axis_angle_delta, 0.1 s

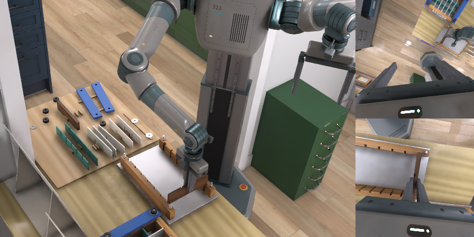R 639 12 961, 0 0 -100, 59 81 0, 11. L 576 360 1453, 0 0 -100, 0 -100 0, 128. Base. Camera 1837 225 2320, -74 -17 -65, -28 96 7

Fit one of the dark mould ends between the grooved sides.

right position: 0.0 0.1 -0.1; rotation: 0.73 -0.68 0.00 0.9; gripper: 0.0
left position: 0.0 0.0 0.0; rotation: 0.38 0.92 0.14 0.1
base: 0.0 0.0 0.0
